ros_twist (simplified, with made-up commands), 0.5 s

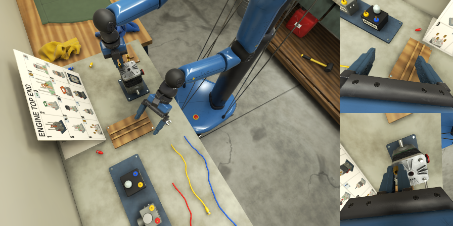R 562 165 175, 0 0 -100, -97 -25 0, 12. L 449 445 127, 54 55 -64, 71 -70 0, 94. Base. Camera 398 713 853, -6 -39 -92, -100 8 3

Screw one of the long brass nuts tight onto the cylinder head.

right_twist: {linear: {x: -0.001, y: 0.000, z: 0.000}, angular: {x: 0.00, y: 0.00, z: -2.18}}
right_gripper: {position: 0.007}
left_twist: {linear: {x: 0.000, y: 0.000, z: 0.000}, angular: {x: 0.00, y: 0.00, z: 0.00}}
left_gripper: {position: 0.094}
cmd_vel: {linear: {x: 0.000, y: 0.000}, angular: {z: 0.000}}
